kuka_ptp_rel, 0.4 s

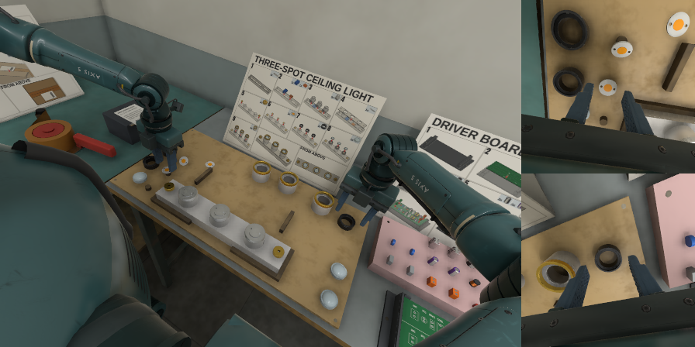R joints 90 42 -100 77 -88 80 -138, 548 -270 47, 0 0 -100, -13 -99 0, 57. L joints 102 52 -117 114 -90 71 -123, 413 226 40, 0 0 -100, -5 -100 0, 42. Torso joints 306. Base. Camera 87 -194 512, 66 28 -70, 49 -86 13

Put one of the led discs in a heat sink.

R: PTP_REL {A1 0.18, A2 0.08, A3 0.05, A4 0.12, A5 0.07, A6 0.18, A7 0.03}
L: PTP_REL {A1 -0.50, A2 -0.96, A3 -2.26, A4 -0.63, A5 -1.05, A6 -2.50, A7 0.43}
SET_torso({t1 -1.7})
